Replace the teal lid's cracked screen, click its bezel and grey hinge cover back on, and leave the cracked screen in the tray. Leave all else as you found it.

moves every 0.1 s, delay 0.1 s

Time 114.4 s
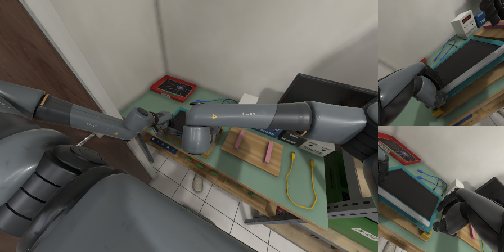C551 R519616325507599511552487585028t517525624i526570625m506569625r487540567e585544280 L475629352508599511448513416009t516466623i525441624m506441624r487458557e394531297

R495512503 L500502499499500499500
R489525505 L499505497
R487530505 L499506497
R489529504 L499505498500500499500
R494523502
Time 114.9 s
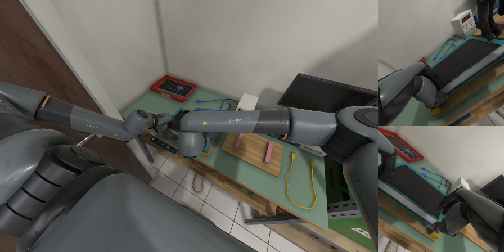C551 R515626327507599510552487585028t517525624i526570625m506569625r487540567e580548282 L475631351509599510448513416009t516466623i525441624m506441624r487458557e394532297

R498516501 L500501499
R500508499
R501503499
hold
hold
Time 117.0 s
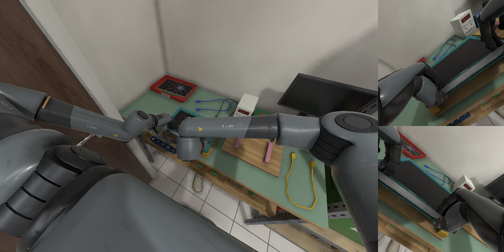C551 R514632328507599511552487585009t517534624i525559625m506559624r487540560e577553283 L475632350509599510448513416009t517466623i525441624m506441624r487458557e394532297

R500502500 L500501501
R499503501 L500502502
R500503501r500501499 L501503502
R502502501 L502502501
R503502500 L503502500
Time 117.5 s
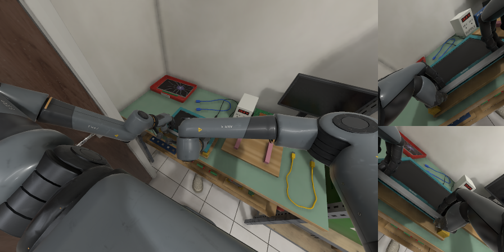C551 R514633328507599511552487585009t517534624i525559625m506559624r487541558e577553283 L475633351509599510448513416009t516466623i525441624m506441624r487458557e394533298

R502502500t503518493r500501499
R500502500 L500501500
R498501501 L498501501
hold
R500501500 L500501500t502485495i499511496m500507497r500499500
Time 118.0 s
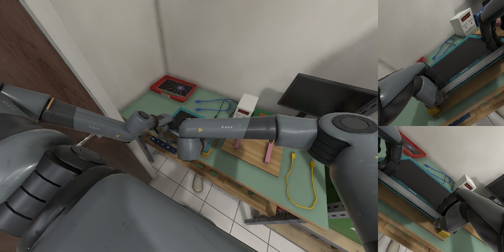C551 R514634328507599511552487585008t517534623i525559625m506559625r487542557e577553283 L475634351509599510448513416009t516465623i525440625m506440624r487458557e393534298

R501501499
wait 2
Rt502513496i499491497m500493497r500501500 Lt501489496i499508497m500506498
Rt501505499i500497499m500498499r500501500 Lt500496499i500503499m500502499
Rt500499500i500501500m500501500r500499500 Lt500501500i500499500m500499500
Rt500499500i500501500m500501500r500499500 Lt500501500i500499500m500499500
Rt500498500i500502500m500502500 Lt500502500i500499500m500498500
Rt500498500i500503500m500502500 Lt500502500i500498500
Rt500496500i501507500m500505500r500500502 Lt500503500i500497500m500497500
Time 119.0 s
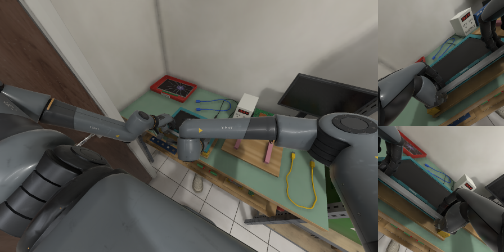C551 R514634328507599511552487585013t517532623i525561625m506561625r487542557e577554283 L475634351509599510448513416013t516467623i525438625m506438625r486457557e394535298

Rt500496500m500504500r500499505
Rt500498500i501505499r500499505 Li500498500r500502504
Ri500500499r500499506 Lt500502501r500503506
R500499500r500499505 L500499500r500502507
R500494500 L501494500r500500506
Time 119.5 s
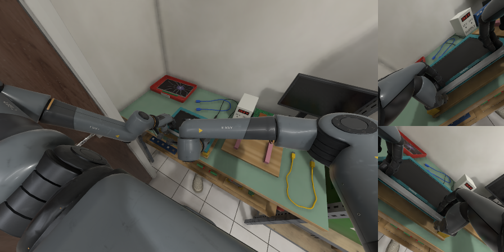C551 R515634328507599511552487585022t517528623i525567624m506566625r487541563e577554283 L475634351509599510448513416019t516471623i525435625m506435625r487459560e394535298

R500489500r500500502 L501489500t501500500r500500504
R500487500 L500488499
R500489499e502498499 L500489499
R500494499 L500493500
R500498500500501500500
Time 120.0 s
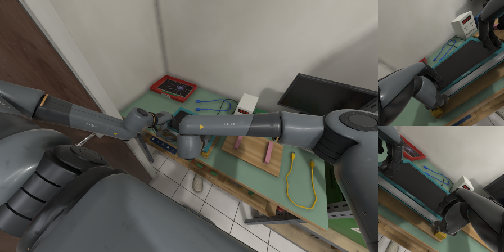C551 R514630328507599511552487585021t517528623i525566624m506566625r487540566e578552283 L475629351509599510448513416020t517472624i525435625m506435625r487460566e394531297

R500499501
hold
hold
hold
Rt500504500i500497500m500494499 L503499514501505499500t500495500i499506500m500506500
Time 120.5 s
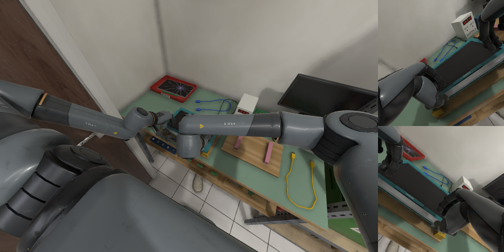C551 R514629328507599511552487584021t517528623i525566624m506566625r487540566e578552283 L475629351509599510448513416020t517471624i525435625m506435625r487460566e394530296

R499500501500499500500 L505499530503509498500
R491500506499497501500t500504500i500497500m500495500 L506499542504512497500t500495500i499506500m500506500
R482499512497496501500t500504500i500497500m500496500 L506499548505514496500t500498499i500502499m500502499
R477498514496495501500t500504500i500497500m500496500 L507498549505515496500t500493498i500505498m500504498r500500499
R476498514497494502500t500504500i500497500m500495500 L506500546505513497500t500499500i500502500m500502500r500500501
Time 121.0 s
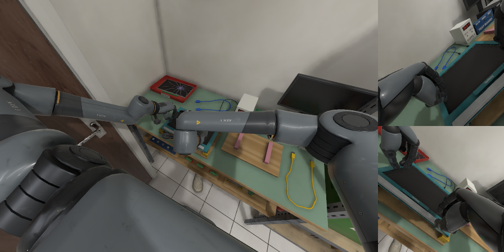C551 R509629331506600508549490587010t517533623i525562624m506558624r487540566e576552284 L478628370516598514433521429008t517466623i525442624m506442624r487460566e394538301

R477498513497494503500t500504500i500496500m500495500 L505507534504509497500t500494499i500504500m500504499r500500499
R478497514497495502500t500504500m500495500 L503515521502506498500t501489496i500506498m500506497r500500497
R478497514497495502500t500504500i500496500 L502515509t500501501i500498500m500498500r500500501
R478499513497494502500t500504500i500496500 L501511502r500500502
R484504509498496502500t500504500i500496500 L500507499r500500502
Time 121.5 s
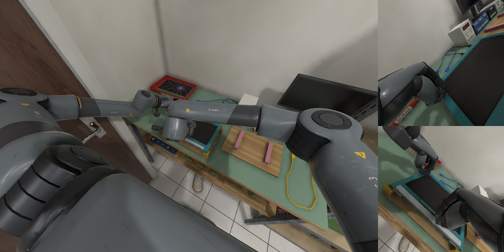C551 R497628339502600502540498592000t517539624i524557624m506552624r487540566e567553286 L481633384521597515425526440000t517460622i524444624m506445623r487460566e397554306

R491508504499498501500i500496500 Lt500504501
R497510502i500499500m500499500
R500510502t501508497i500497498m500496498r500500499e499509499 Lt499506501
R501509501t501509497i500496498r500500497 Lt499507501
R500509499t500504499i500499500m500498500 Lt499507502
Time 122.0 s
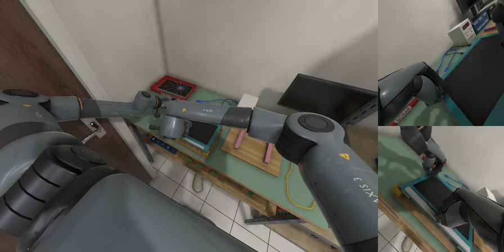C551 R493631342501600501537499593000t517542623i524553624m506550624r487540566e563556286 L481634384521596516425526440002t517460622i524442624m506442624r487460567e397555307

R500512499t500506498i500498500m500498499r500500497 L500504499500500500500t500508502
R500515499t501513495i500495498m500495497r500500497 L499504500
R500515499t502518492i499492497m500492496r500500497 L499504500t501508502
R500515499r500500497 Lt501509502
Rr500500497 Lt501509503
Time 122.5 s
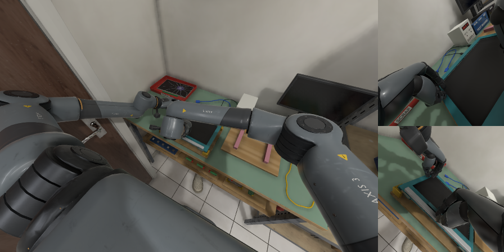C551 R493632343500600502537498593000t517543623i524553624m506549623r487540561e562557287 L481634385521596516425527440004t517462623i524442624m506442624r487460567e397556307

Rm500494497
hold
Rt502518493r500501499 Lt500509502
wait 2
R501503499t502515494i500495498m500497497 L499494501t500510502
R503493497499500499500t501502498i500503500m500506500r500500503 L498483499500499500500
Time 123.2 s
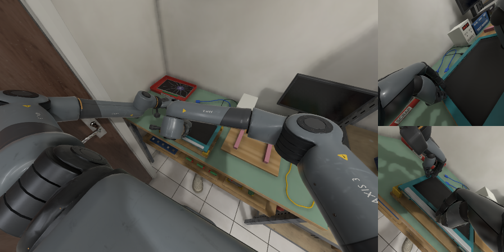C551 R493632342500600502537498593000t517543623i524553624m506548623r487541558e562557287 L481633384521596516425527440005t517464624i524442624m506442624r487460567e397556307

R515489491501504498500t500487500i501511500m500515501r500499507 L496475495502496498500t500503500
R528490483504507498500t500482501i501513500m500516501r500499508 L495475488504494496500t500495498
R534495477506509497500m500512501 L496482486504495496500t500493498
R534500478506509497500e522496495 L496490490503496496500
R527506485504507497500m500502500r500500501 L497497497
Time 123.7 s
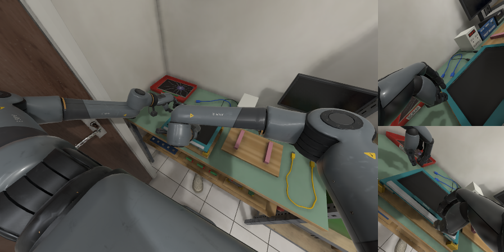C551 R506628334504600509548490587023t517527624i525567624m506567624r487540566e573552285 L479622380525594523431534436007t517466624i524442624m506442624r487460567e391551298

R518512491502505498500
R509515496501503499500 L500501501500499500500t500499500
R503514498
R500508499
hold
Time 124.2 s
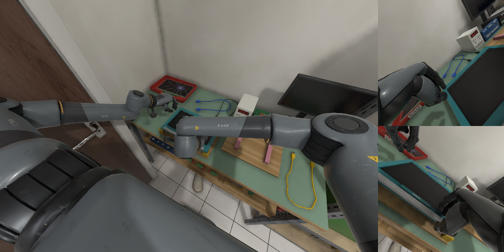C551 R511634331506599511552487585025t517526624i525567624m506567624r487540567e575554284 L479622379526594523432535435006t517464623i524442624m506442624r487460567e390552296

hold
hold
hold
Rt500503500i500499500m500498500
Rt500506500i500497500m500496500
Ri500497500m500496500
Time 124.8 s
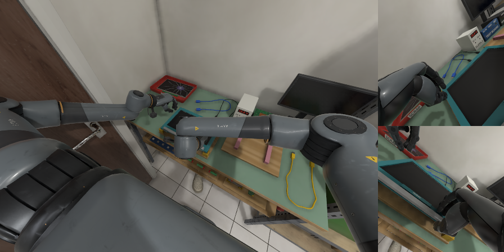C551 R511635331506599511552487585024t517527624i525567624m506567624r487540567e575555284 L479622379526594523432535435006t517464623i524442624m506442624r487460567e390552296

Rt500505500i500496500m500495500
Rt500499500i500496500m500495500
Rt500499500i500496500m500495500
Ri500496500m500495500
Ri500496500m500501500
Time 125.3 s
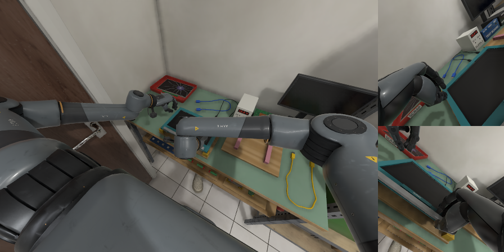C551 R511635330506599511552487585014t517530624i525561624m506560625r487540567e575555284 L479622379526594523432535435006t517464623i524442624m506442624r487460567e390552296

Ri500496501m500501500
Ri500496500
Rt501507499i500498499m500496499
Rt501513497i500496498m500493498r500500497
Rt501517495i499493497m500492497
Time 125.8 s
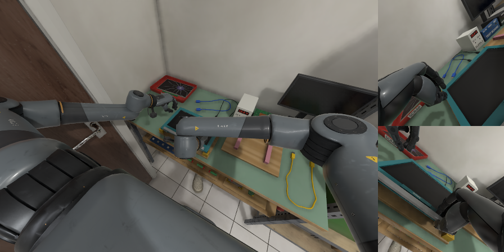C551 R511634331506599511552487585012t517530624i524558625m506559625r487540567e575555284 L479622379526594523432535435006t517464623i524442624m506442624r487460567e390552296

R500499500r500500497
R500498500t502516495i499491497m500491496r500500497
R500497500r500500497
R500496500r500500497
hold
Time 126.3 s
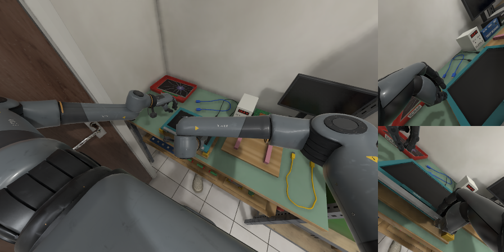C551 R511634330506599511552488585009t517532624i524558625m506558625r487540562e575555284 L479622379526594523432535435006t517464623i524442624m506442624r487460567e390552296

Rr500501497
hold
hold
Rr500501498
hold
hold
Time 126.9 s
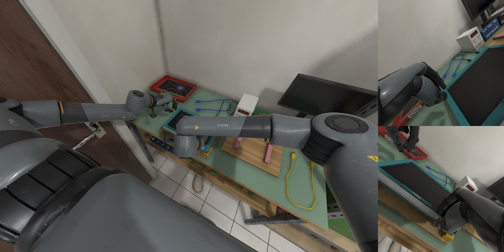C551 R511634331506599511552488585009t517532624i524558625m506558625r487542557e575554284 L479622379526594523432535435006t517464623i524442624m506442624r487460567e390552296

R500501499
R500504499
hold
hold
hold
Rt501508498i500496499m500496499 L497495494501499499500t500506500i501494500m500494500
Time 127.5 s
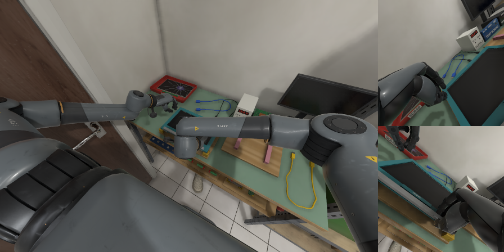C551 R511635331506599511552487585009t517532624i524558625m506558624r487542556e574555284 L479622379526594523432535435006t517464623i524442624m506442624r487460567e390552296

Rt500501500i500500501m500499500 L495491489502498499500t500512500i501488500m500488500
Rt500499500i500501500m500501500 L494490486502497499500t500516500i502484500m500484500
R500499500t500499500i500501500m500502500 L495489486502497498500t500518500i502483500m500483500
R500488500t500498499i500502499m500502499 L494490487502497498500t500518500i502483500m500483500
R501475499t500497500i500503500m500502500 L494490487502497498500
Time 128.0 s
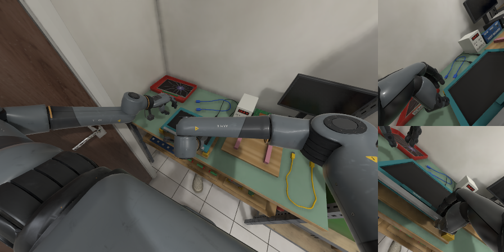C551 R511634331506599511552488585013t517531624i525560625m506560625r487542556e575555284 L476618374527592527436538434039t517480624i526425624m506425624r487460567e387551289

R504466494501499499500t500492500i501510500m500509500r500499504 L494489486502497499500
R508463487501498499500t500488500i501514500m500514500r500498506e517480496 L495490487502498499500
R515464478502497499500t500485500i502516500m500517500r500498506e523478491 L498494492502499499500
R521466470502495498500t500483500i502517500m500517500r500500506e528475487
R519472472502495498500t500489500m500512500r500500504e525480487
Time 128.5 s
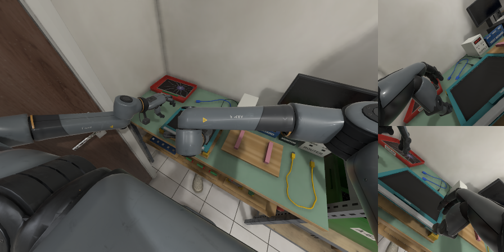C551 R515617325507599513549485586039t516518624i526574625m506574625r487540562e582544282 L474613368528591532440542432062t517493624i527414624m506414624r487460567e383551280

R515480478501497499500r500500503e518485489
R508489488
hold
hold
hold
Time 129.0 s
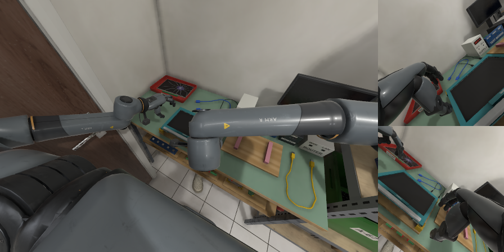C551 R521608316508598516545483588062t516507624i527586625m506586625r487540566e590537277 L474613368528590532440543433062t517493624i527414624m506414624r487460567e383551280

hold
hold
R500500499
hold
R500500500500499500500
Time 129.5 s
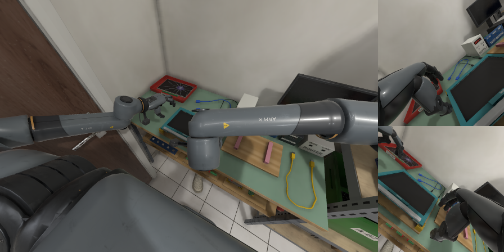C551 R521608315508599515545483588062t516507624i527586625m506586625r487540566e590537277 L474613368528590532440543433062t517493624i527414624m506414624r487460567e383551280

hold
hold
hold
hold
hold
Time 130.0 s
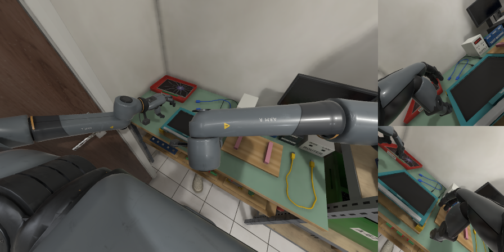C551 R521608315508599515544483588062t516507624i527586625m506586625r487540566e590537277 L474613368528590532440543433062t517493624i527414624m506414624r487460567e383551280

hold
hold
hold
hold
hold
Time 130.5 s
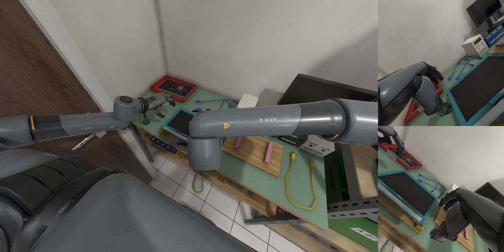C551 R521608315508599515544483588062t516507624i527586625m506586625r487540566e590537277 L474613368528590532440543433062t517493624i527414624m506414624r487460567e383551280

done
